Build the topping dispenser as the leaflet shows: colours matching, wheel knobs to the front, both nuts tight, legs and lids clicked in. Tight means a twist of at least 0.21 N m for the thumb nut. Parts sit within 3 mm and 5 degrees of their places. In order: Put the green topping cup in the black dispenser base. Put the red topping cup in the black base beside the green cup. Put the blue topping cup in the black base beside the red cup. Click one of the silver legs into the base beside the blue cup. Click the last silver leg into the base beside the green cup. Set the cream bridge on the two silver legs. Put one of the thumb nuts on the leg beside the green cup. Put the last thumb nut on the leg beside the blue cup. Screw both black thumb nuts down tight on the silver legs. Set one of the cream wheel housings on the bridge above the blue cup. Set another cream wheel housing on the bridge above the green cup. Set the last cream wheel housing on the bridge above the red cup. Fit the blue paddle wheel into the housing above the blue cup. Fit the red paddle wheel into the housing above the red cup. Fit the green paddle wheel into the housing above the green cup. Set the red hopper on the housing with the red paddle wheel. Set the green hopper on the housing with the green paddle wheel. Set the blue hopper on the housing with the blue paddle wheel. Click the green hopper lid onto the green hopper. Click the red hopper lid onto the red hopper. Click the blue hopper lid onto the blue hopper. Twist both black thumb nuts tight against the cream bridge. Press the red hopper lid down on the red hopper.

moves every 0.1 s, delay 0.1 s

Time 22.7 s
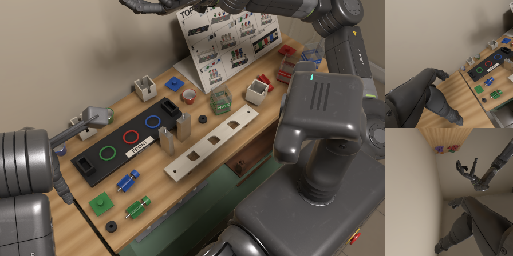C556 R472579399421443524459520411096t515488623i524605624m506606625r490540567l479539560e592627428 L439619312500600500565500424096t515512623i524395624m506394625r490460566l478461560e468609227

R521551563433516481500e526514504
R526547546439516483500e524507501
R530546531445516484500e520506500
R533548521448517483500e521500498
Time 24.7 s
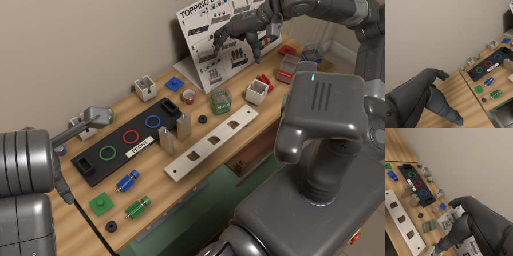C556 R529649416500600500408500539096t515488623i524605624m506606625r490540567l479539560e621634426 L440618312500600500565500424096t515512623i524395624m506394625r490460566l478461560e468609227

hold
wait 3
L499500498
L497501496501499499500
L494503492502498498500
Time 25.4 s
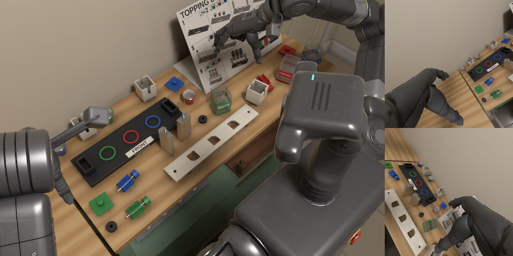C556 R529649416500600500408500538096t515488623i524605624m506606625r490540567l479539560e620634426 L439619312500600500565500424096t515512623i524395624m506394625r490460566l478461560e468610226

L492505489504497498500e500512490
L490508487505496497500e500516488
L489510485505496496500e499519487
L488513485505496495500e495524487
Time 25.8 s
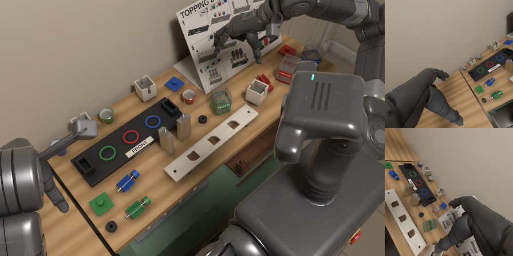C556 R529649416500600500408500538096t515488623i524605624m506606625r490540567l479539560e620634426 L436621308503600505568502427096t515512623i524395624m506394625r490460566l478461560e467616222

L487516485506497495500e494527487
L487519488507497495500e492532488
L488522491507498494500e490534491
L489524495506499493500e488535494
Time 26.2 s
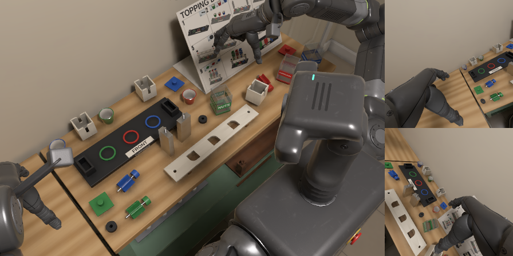C556 R529649416500600500408500538096t515488623i524605624m506606625r490540567l479539560e620634426 L432626303509599513571503430096t515512623i524395624m506394625r490460566l478461560e465624219

L491526501506501493500e486535498
L493526507506502493500e483537502
L497526515505504494500e480536507
L500525521504506494500e478532513
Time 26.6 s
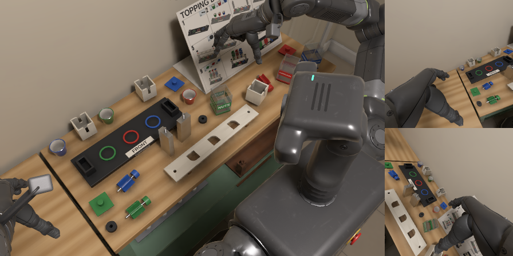C556 R529649416500600500408500538096t515488623i524605624m506606625r490540567l479539560e620634426 L429637303519596522571502429096t515512623i524395624m506394625r490460566l478461560e458641218

L504523527503508495500e477528517
L508520533503509497500e474526522
L512515537502510499500e474521527
L516512540501511500500e475515530
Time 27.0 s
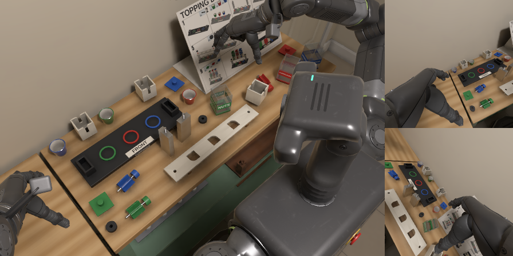C556 R529649416500600500408500538096t515488623i524605624m506606625r490540567l479539560e620634426 L430646314527593524563502422096t515512623i524395624m506394625r490460566l478461560e449651226

Re501498498 L519509541499511502500e476507533
Re499503501 L522505540498511504500e477500533
L524502538497511506500e479494534
L525501536496511507500e482489532
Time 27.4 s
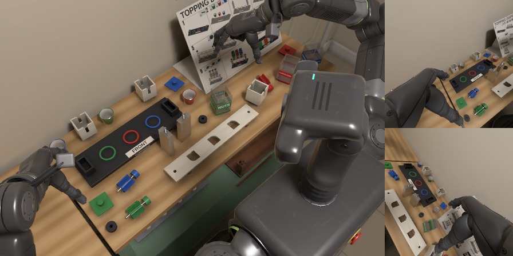C556 R529649416500600500408500538096t515488623i524605624m506606625r490540567l479539560e620634427 L437649329527594519551502414096t515512623i524395624m506394625r490460566l478461560e440652239

Re500500500 L525500533496510508500e486485531
Re499500500 L525498529496509509500e489482529
Re500501500 L523498524496508509500e492481526
L521497521496507509500e495478523
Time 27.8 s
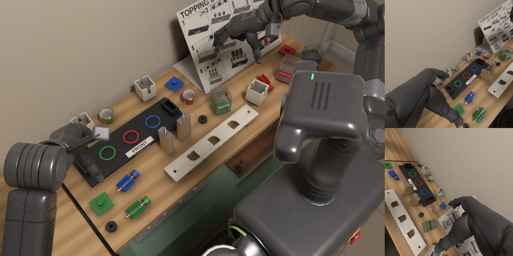C556 R529649416500600500408500538096t515488623i524605624m506606625r490540567l479539560e620634427 L446650341519598510539502408096t515512623i524395624m506394625r490460566l478461560e435646250

L518498518496505509500e497478520
L516498514496504509500e499478517
L513499511496503508500e499483514
L510498508497503507500e500486511
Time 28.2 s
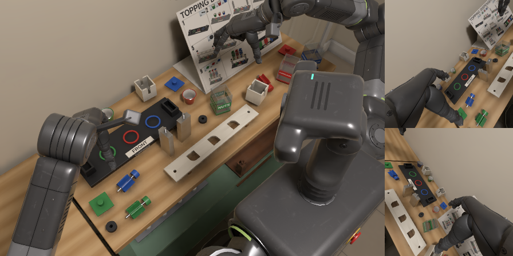C556 R529649416500600500408500538096t515488623i524605624m506606625r490540567l479539560e620634426 L451649347509600504533501406096t515512623i524395624m506394625r490460566l478461560e435640256

L508498506498502506500e501487509
L506499504499502504500e502489505
L504499502499501503500e501493503
hold
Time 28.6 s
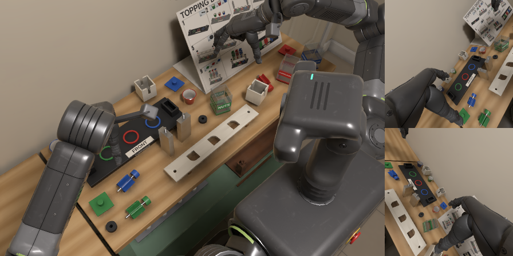C556 R529649416500600500408500538096t515488623i524605624m506606625r490540567l479539560e620634426 L454649349501600500530500405096t515512623i524395624m506394625r490460566l478461560e435634259

hold
hold
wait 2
L501498499
hold
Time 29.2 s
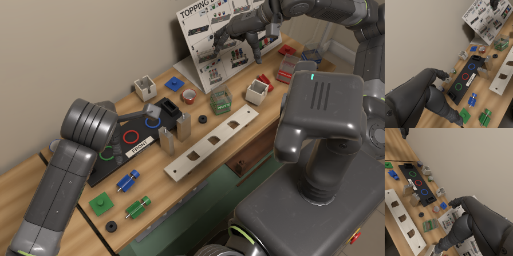C556 R529649416500600500408500538096t515488623i524605624m506606625r490540567l479539560e620634426 L455649349500600500529500404096t515512623i524395624m506394625r490460566l478461560e435634260

L501498499
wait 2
L499501503500502502500t500495501i500508501m500505500
L497504509499505504500t500490501i500514501m500511500
L493510520498508507500t500489501i500514501m500512500
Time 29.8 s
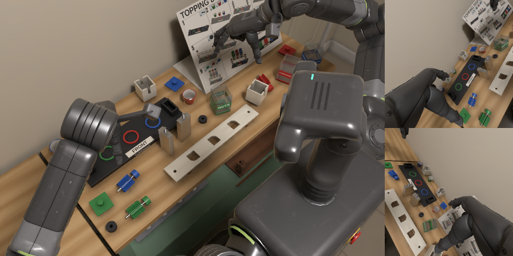C556 R529649416500600500408500538096t515488623i524605624m506606625r490540567l479539560e620634426 L455649350499600500529500404096t515511623i524396625m506395625r490460566l478461560e435634260

L489515530498511509500t500487500i500510500m500512500
L485521539498512510500t500495500i500504500m500505500
L482525544499512510500t500494500i500503500m500505500
L481528546499511510500t500494500
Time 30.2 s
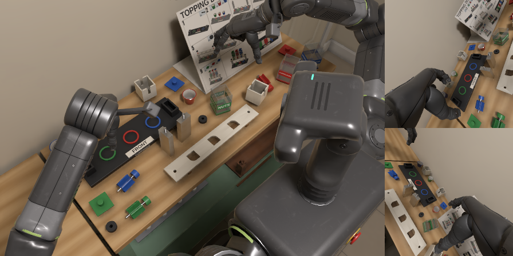C556 R529649416500600500408500538096t515488623i524605624m506606625r490540567l479539560e620634426 L450654360489599498516500401072t515497624i524412626m506409625r490460566l478461560e433634268

L481528546500511509500t500483500i499507500m500508500r500499498l501500498e497507531
L481528545501510509500t500497500i500501500m500501500r500499500l501500500e499505532
L481529545501509508500t500503500i500499500m501500500
L482530544501509508500r500500501
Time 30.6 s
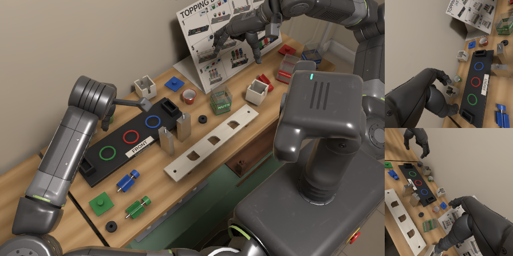C556 R529649416500600500408500538096t515488623i524605624m506606625r490540567l479539560e620634426 L442665377477597499502499400056t515486624i523416626m506414625r490460565l479461559e432637281

L482532544501510508500
L482534543502510509500
L482535541502510509500
L483538538503510509500
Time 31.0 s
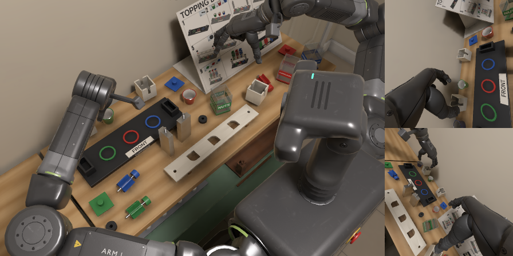C556 R529649416500600500408500538096t515488623i524605624m506606625r490540567l479539560e620634426 L435677395467594503489499401065t515493624i524413626m507412625r490460566l479461560e432642294

L484539536503511509500e505518527
L487540530503511510500
L490538523503510509500
L494532514503507507500
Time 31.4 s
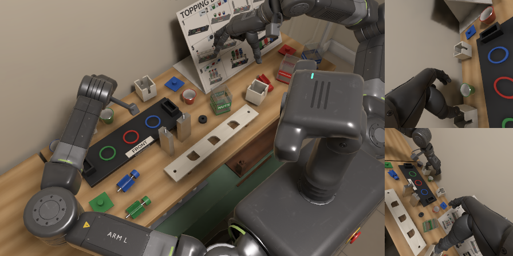C556 R529649416500600500408500538096t515488623i524605624m506606625r490540567l479539560e620634426 L428692409457590510476499403066t515493624i524413626m507412625r490460566l479461560e434649304

L496524507
L499512502
hold
hold
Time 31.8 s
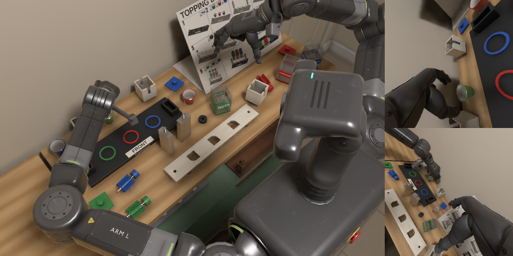C556 R529649416500600500408500538096t515488623i524605624m506606625r490540567l479539560e620634426 L426703413452587515470500405066t515493624i524413626m507412625r490460566l479461560e435655306

L500499498500501500500
hold
hold
L500498499
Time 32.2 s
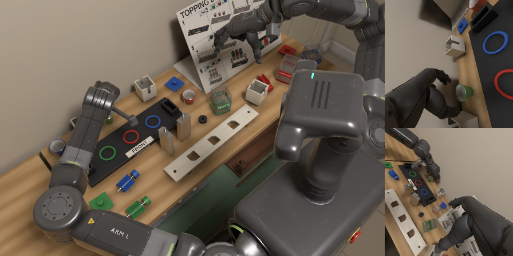C556 R529649416500600500408500538096t515488623i524605624m506606625r490540567l479539560e620634426 L426703413453587515469500405066t515493624i524413626m507412625r490460566l479461560e435655306

L500503500
L500511500
L500518500500499500500
L500519499
L500517499t500495500i500504500m500505500
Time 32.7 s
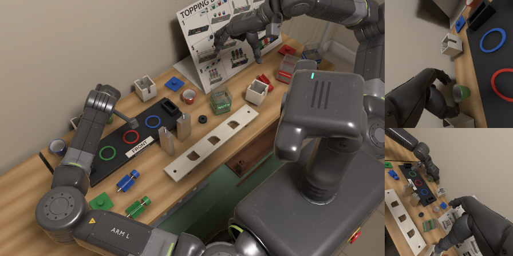C556 R529649416500600500408500538096t515488623i524605624m506606625r490540567l479539560e620634426 L426708414453587515470500405066t515493624i524413626m507412625r490460566l479461560e435657306

L501516499
L501512499t500495500i500504500m500505500
L501506499t500495500i500504500m500505500
Li500505500m500505500
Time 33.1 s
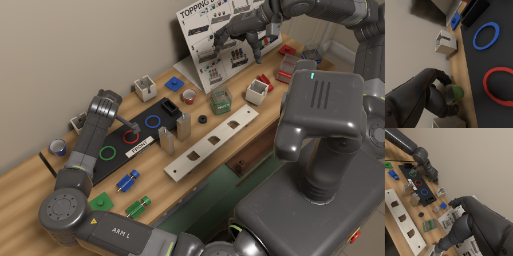C556 R529649416500600500408500538096t515488623i524605624m506606625r490540567l479539560e620634426 L426713413452587515470500405055t515488624i524418626m507418625r490460566l479461560e435660307

Lt500496500m500505500
L500499499t500496500i500505500m500505500
Lt500496500i500505500m500505500
Lt500496500i500506500m500505500
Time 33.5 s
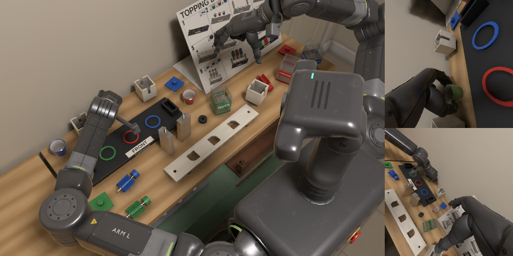C556 R529649416500600500408500538096t515488623i524605624m506606625r490540567l479539560e620634426 L426714413452587515470500405046t515484624i524423626m507424625r490460566l479461560e435660307

Lt500496500i500506500m500505500
Lt500499500i500501500m500501500
Lt500495499i500502499m500502499r500500499l500500499
Lt500490499i500504499m499503499r500500497l500500497
Lt501489498m499504498
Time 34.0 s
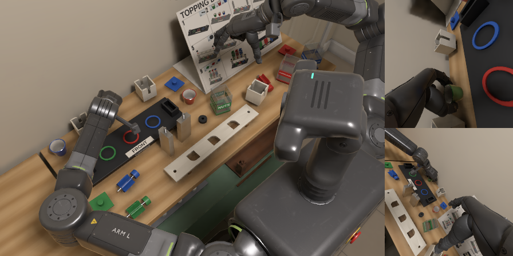C556 R529649416500600500408500538096t515488623i524605624m506606625r490540567l479539560e620634426 L426714413452587515470500405042t515483624i524426626m507426625r490460566l479461559e435660307

Lt501489498i499506499m500505498r500500497
R500500499t500503501i500494501m500497500 L500497499i499507499m500506499r500500497l501500497
R496504502500498500500t500508501i500489501m500492500 L500489499e499492500
R490510505500495500500t500512501i500486501m500488500 L502480498r500500497
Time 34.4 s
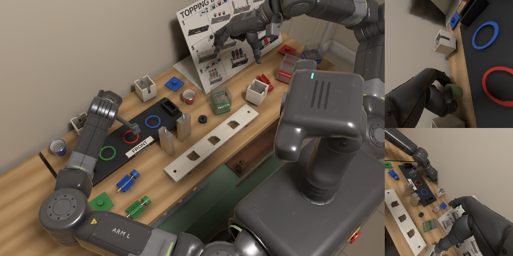C556 R529649416500600500408500538096t515489623i524602625m506605625r490540567l479539560e620634427 L426713413453587515470500405040t515482624i524427625m506427625r490460562l479461556e435660307

R481518509500493500500t500511501i500488500m500488500 L511474495r500500497l500500498
R474525512500492500500t500511500i500496500m500488500 L522474490
R469533515500492500500t500505500i500497500m500495500 L534476480t500489499i499506499m500504499r500499497l500500498
R467537517500492501500t500504500m500496500 L540482470
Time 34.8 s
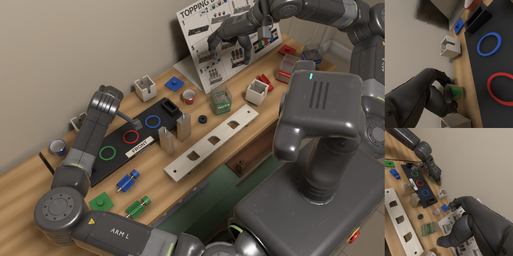C556 R523656420500600500405500531074t515501625i524589626m506592625r490540567l479539560e617637428 L430706412452587515470500405040t515482624i524427625m506428625r490460559l479461554e434656305

R467539517500492501500t500504500i500497500m500498500r500500499 L535488458e492492470
R467541517500493501500t500515500i500492500m500492499r500500497l500501498 L523493449r499499499l500499499e491494460
R468542516500493500500t500504500i500499500m500498500r500500499l500501500 L502498444e491497449
R469544515501493501500t500497500m500501500l500500501e478517505 L485501446e494501446
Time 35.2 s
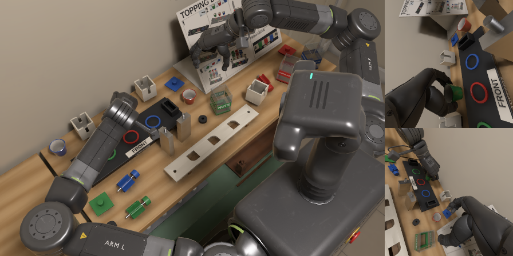C556 R510670427500600499402500521062t515509625i524586626m506586625r490540566l479539559e609644431 L442701398452586515470500405040t515482624i524427625m506428625r490459557l479460552e431653294

R472546514501493501500i500504500r500500501e479518503 L472504454r500498499l500499499e496503448
R475547513501493501500r500500501 L470507464e500503460
R481544510500493500500 L478511479
R487540508500494500500 L489514490
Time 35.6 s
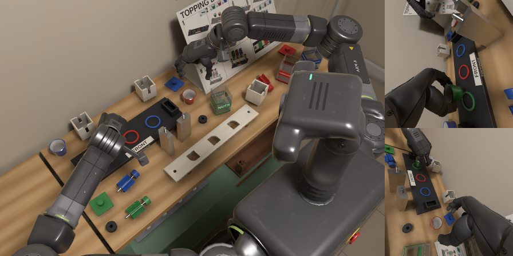C556 R499688432500600500401500512065t515507625i524587626m506587625r490540566l479539560e601651433 L434702381452587515470500405040t515482624i524427625m506428625r490457556l478459551e430653276

R493533505500496501500 L498511497
R497523502
R500512500
R501504499500500500500
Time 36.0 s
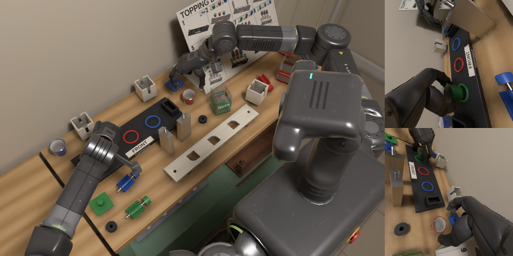C556 R495701435500600499400500506066t515506625i524587626m506587625r490540566l479539560e597657433 L431706378453587515470500405040t515482624i524427625m506428625r490457556l478459551e430655273

hold
hold
hold
hold
R501497500
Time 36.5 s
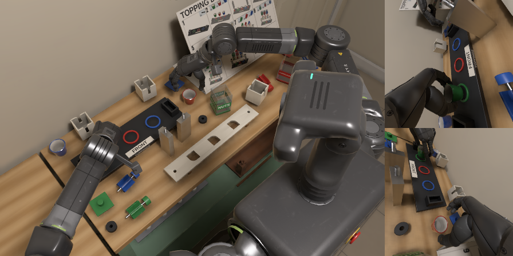C556 R495703434500600499400500505066t515506625i524587626m506587625r490540566l479539560e597658433 L431706378453587515470500405040t515482624i524427625m506428625r490457556l478459551e430655273

R502497499
hold
hold
hold
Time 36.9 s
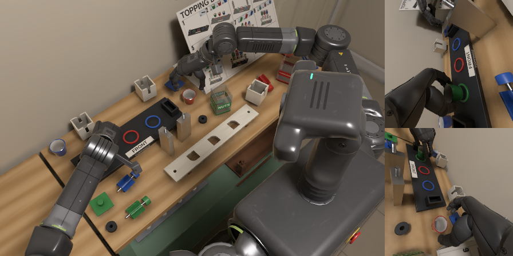C556 R495702434500600499400500506066t515506625i524587626m506587625r490540566l479539560e597658433 L431706378452587515470500405040t515482624i524427625m506428625r490457556l478459551e430655273

R501507499 L500501500499500498500
R501516499501499500500 L500502500498500497500
R501521499 L499503500498500496500
R501519499t500502500i500498500m500497500 L500502500498500497500
R500517499t500504500i500496500m500495500 L500503500
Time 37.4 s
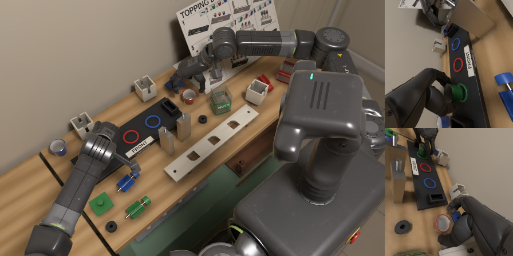C556 R495707434500600500400500505066t515506625i524587626m506587625r490540566l479539560e597660433 L431707378455588513470499405040t515482624i524427625m506428625r490457556l478459551e430655273

R501515499 L501504499499500499500
R501510499t500504500i500496500m500495500 L501505499
R501503500t500504500i500496500m500495500 L501504499
Ri500495500m500495500 L501503500
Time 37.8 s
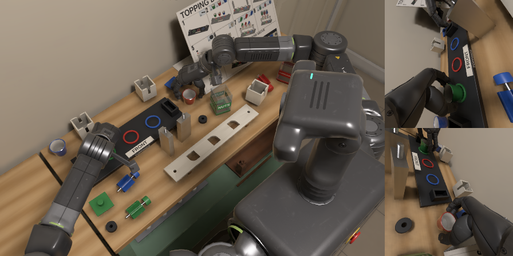C556 R495713434500600500400500505057t515510625i524583626m506581625r490540566l479539560e597663432 L431709378457590512470498405040t515482624i524427625m506428625r490457556l478459551e430656274

Rt500504500i500495500m500495500
Rt500504500i500495500m500495500
Rt500504500i500495500m500495500
Rt500504500i500494500m500495500
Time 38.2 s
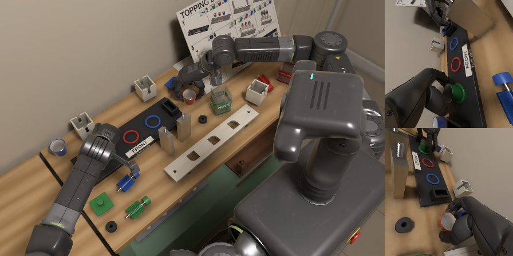C556 R495713434500600500400500505046t515515625i524577626m506575625r490540566l479539560e597663432 L431710378457590512470499405039t515481624i524427625m506428625r490457556l478459551e430656274

Rt500504500i500494500m500495500
Rt500500499i500494500m501500500
Rt500504499i500498499m500499499l500500499
Rt500509499i500498499m500497499r500500498l500500498
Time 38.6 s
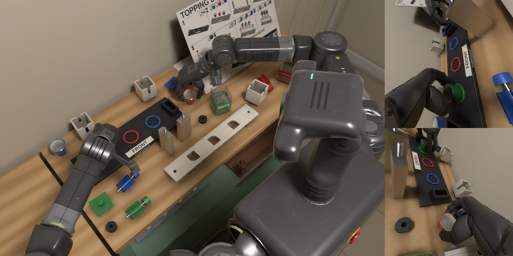C556 R495713434500600500400500505042t515515625i524571626m506572626r490540566l479539560e597663432 L431710378457590512470499405039t515481624i524427625m506428625r490457556l478459551e430656274

Rt501514499i499497499m500495499r500500497l501500497
Rt501512499i499496499
R501494499i499494499m500494499r500500497l501501497 Lt501495499i499503499m500502499
R501485499m500494498r500500497 Lt500501500i500501500m500501500
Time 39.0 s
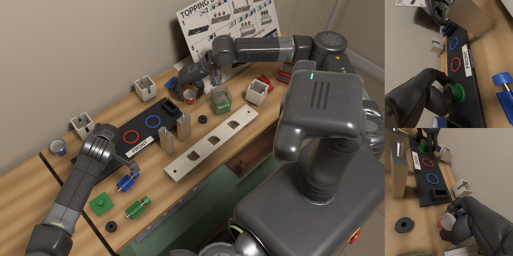C556 R495713434500600500400500505040t515518625i524573625m506573625r490540563l479539557e597663433 L431710378457590512470499405039t515481624i524427625m506428625r490457556l478459551e430656274

R499474499l500500498e498486501 Li500499500m500499500
R496465497r500500497l500500498 Lt500501500i500498500m500498500
R489461489 Lt500502500i500497500m500497500
R478461479r500501497l500501498 Lt500503500i500497500m500497500
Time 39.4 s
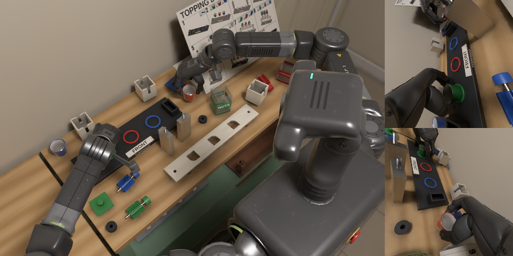C556 R494704434500600500400500505040t516517625i524572625m506572625r490540560l479540554e596657433 L431710378457590512470498405043t515484624i524425625m506427625r490457556l478459551e430656274

R467468470 L500494499t500507500i500492500m500491500r500502504l500500502
R460478465r500501498l500501498e455486495 L500486499t500505500r500501503l500501503
R457488461e452489492 L497476500t500502500i500496500m500495500r500502507l501502506
R456495461e451492489 L493471501t501505500i500494500m500494500
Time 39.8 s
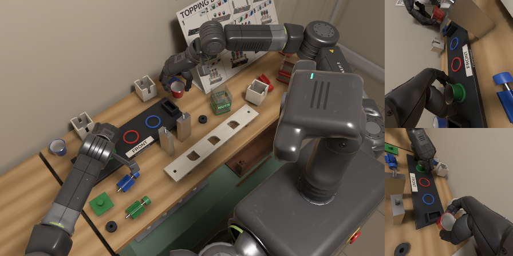C556 R483694424500600500400500505040t516517625i524572625m506572625r490541558l478541553e585653432 L431708378457590512470498405055t514489624i524419625m506419625r490458558l478459553e430655274

R456502460t500511498r499501499l500501499e452497487 L481469502501500501500m500495500r500500504l500500503
R456506461e451500484 L468470503501500502500r500500502l500500502
R457509461e453502481 L456474504501500502500t500502500r500500502l500500502
R457512462r500502499e452504477 L450477505501500502500
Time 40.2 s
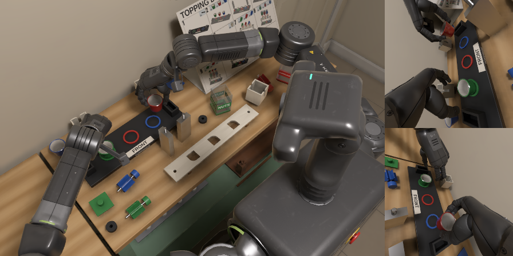C556 R464694408500600500400500505040t515517624i524572625m506572625r490542557l478542551e562651425 L422697379456589513470499405065t515493624i524413625m506413625r490459564l478460558e430651273

R460516464e457507476 L447485505501501502500
R467519470e464510478 L447494506502501502500r500501501l501500501
R477519479 L452506505502500502500
R488520488 L462519504501500502500
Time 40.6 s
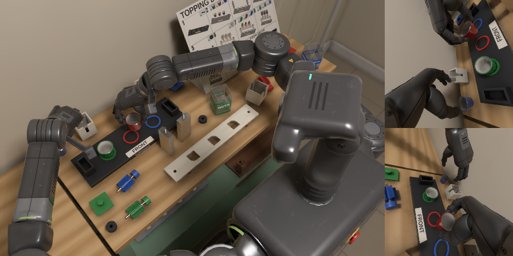C556 R451700396500600500400500505040t515517624i524572625m506572625r490543556l478542551e551653419 L404692381455588514469500405066t515494624i524413625m506413625r490459565l478461559e430650276

R497514496 L477525503501500502500
R502507499 L489524501
L497516500
L500507500500500501500
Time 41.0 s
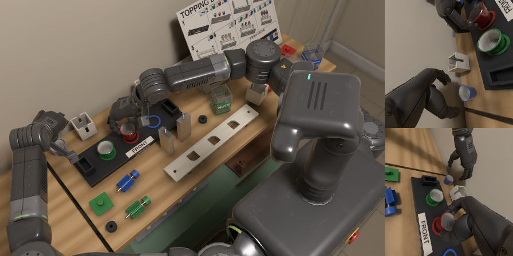C556 R447706393500600500400500505040t515517624i524572625m506572625r490543556l478542551e547657416 L393701382453587515469500405066t515494624i524413625m506413625r490460566l479461560e430656279

L501501500
L502499500
hold
R501499500
hold
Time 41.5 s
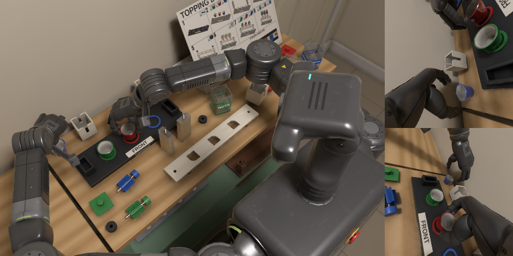C556 R447706393500600500400500505040t515517624i524572625m506572625r490543556l478542551e547657416 L392703382453587515469500405066t515494624i524413625m506413625r490460566l479461560e430656279

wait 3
L502497500
hold
hold
L502499500
hold
L502500500
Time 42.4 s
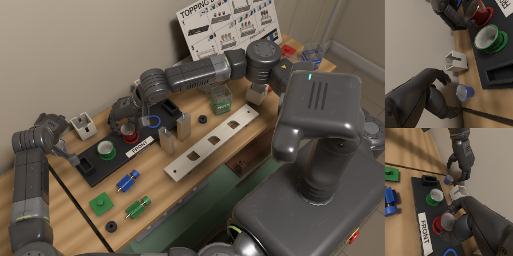C556 R447706393500600500400500505040t515517624i524572625m506572625r490543556l478542551e547657416 L393703382453587515469500405066t515494624i524413625m506413625r490460566l479461560e430656279

R503501500501500501500 L502507500
R504503500501500502500 L502515500
R504505500 L502520500e500505502
R503505500 L502519500t500497500i500503500m500503500
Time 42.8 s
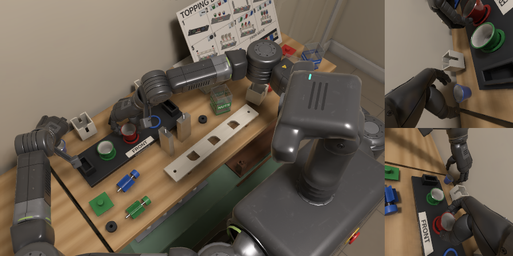C556 R448707393498600501400498505040t515517624i524572625m506572625r490543556l478542551e548657417 L393708382453587515469500405066t515494624i524413625m506413625r490460566l479461560e430658279

R502505500 L502516500t500495500i500505500m500505500
R501504500 L501514499i500505500
L501509499t500496500i500505500m500505500
Lt500496500i500505500m500505500
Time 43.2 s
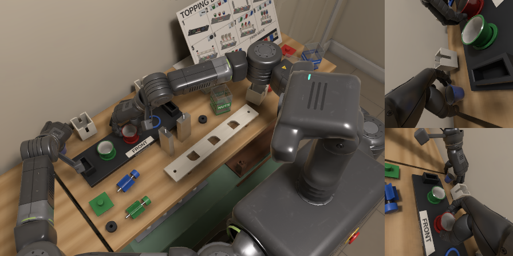C556 R448709393498600501400498505040t515517624i524572625m506572625r490543556l478542551e548658417 L393713382453587515469500405057t515490625i524418625m506417625r490460566l479461560e430659280

Lt500496500i500505500m500505500
R502499500 Lt500496500i500505500m500505500
Lt500496500i500505500m500505500
Lt500496500i500505500m500505500
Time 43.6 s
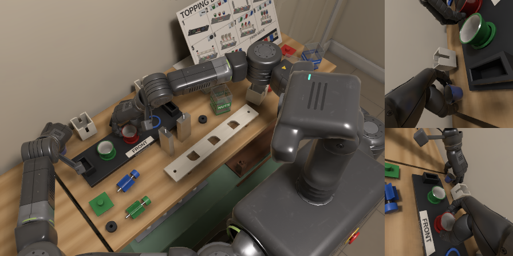C556 R448709393498600501400498505040t515517624i524572625m506572625r490543556l478542551e548659417 L393714382453587515469500405045t515485625i524424625m506424625r490460566l479461560e430660280

Lt500496500i500505500m500505500
Lt500501500i500505500m500501500
Lt500497500i500501500m500501500
Lt500492499i500502499m500503499r500500498l500500499
Lt501487498i499503499m500505498r500500497l500500497
